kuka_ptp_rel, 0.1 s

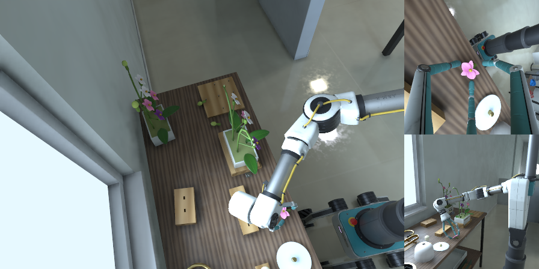R joints 70 21 -85 69 98 -103 -70, 509 -112 26, -56 0 -83, -42 86 28, 62, tips 0 -38 200, 33 18 200, -33 19 200. Torso joints 403. Base. Camera 749 54 1079, 0 -48 -88, -97 20 -10

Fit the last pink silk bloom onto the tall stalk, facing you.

PTP_REL {A1 -0.05, A2 -0.05, A3 0.01, A4 -0.06, A5 -0.04, A6 0.02, A7 -0.01}
